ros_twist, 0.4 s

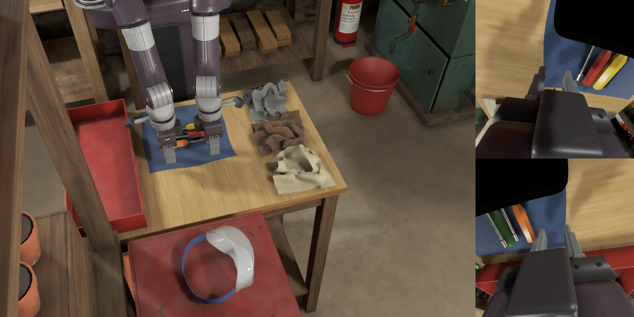R 481 -69 840, -1 0 -100, 100 1 -1, 37. L 482 59 841, -1 0 -100, -100 -1 1, 37. Base. Camera 1479 -89 1874, -66 15 -74, 25 97 -3

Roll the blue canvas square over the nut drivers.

right_twist: {linear: {x: -0.002, y: -0.001, z: -0.046}, angular: {x: 0.00, y: 0.00, z: 0.00}}
right_gripper: {position: 0.037}
left_twist: {linear: {x: -0.001, y: 0.000, z: -0.045}, angular: {x: 0.00, y: 0.00, z: 0.00}}
left_gripper: {position: 0.037}
cmd_vel: {linear: {x: 0.000, y: 0.000}, angular: {z: 0.000}}
